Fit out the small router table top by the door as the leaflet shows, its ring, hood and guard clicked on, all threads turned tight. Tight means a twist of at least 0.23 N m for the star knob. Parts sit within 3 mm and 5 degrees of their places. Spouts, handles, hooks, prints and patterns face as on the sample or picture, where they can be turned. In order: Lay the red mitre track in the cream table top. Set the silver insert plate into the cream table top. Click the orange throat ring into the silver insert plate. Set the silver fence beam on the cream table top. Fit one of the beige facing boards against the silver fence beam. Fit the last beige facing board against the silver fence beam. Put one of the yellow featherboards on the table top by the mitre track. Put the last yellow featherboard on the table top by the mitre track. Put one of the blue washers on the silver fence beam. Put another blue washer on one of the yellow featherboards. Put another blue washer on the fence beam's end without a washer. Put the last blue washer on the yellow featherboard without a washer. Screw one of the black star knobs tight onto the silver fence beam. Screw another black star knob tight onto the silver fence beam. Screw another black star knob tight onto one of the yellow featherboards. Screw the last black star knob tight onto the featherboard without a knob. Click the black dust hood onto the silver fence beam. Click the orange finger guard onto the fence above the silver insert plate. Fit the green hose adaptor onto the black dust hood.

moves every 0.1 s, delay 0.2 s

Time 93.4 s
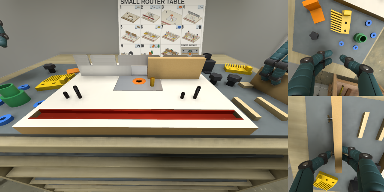C537 R590530309500600501401501483019t500482645i512518646m488518647e633454251 L401511318500600499526499403018t500518645i512483647m488483647e366453253 E500538

R498478500
R495471500499499501500
R484467501499495500500
R472467502500492500500
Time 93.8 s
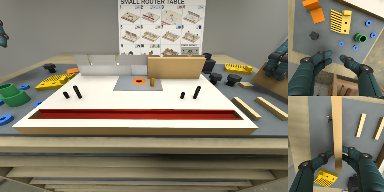C537 R590525309500600501401501483019t500482645i512518646m488518647e633453250 L401510318500600499526499403018t500518645i512483647m488483647e366453253 E500538

R463471503500489500500 L500501500
R458476503499487500500e485502530
R455481503499486500500 Le500495499
R453484504500486500500
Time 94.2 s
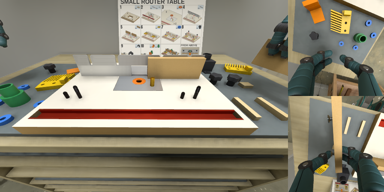C537 R579511310500600501404500472019t500482645i512518646m488518647e630452256 L401511318500600499526499403018t500518645i512483647m488483647e366453253 E500538

R453487504500485500500
R452488504500485500500
R452490504500485500500
R452492503500486500500
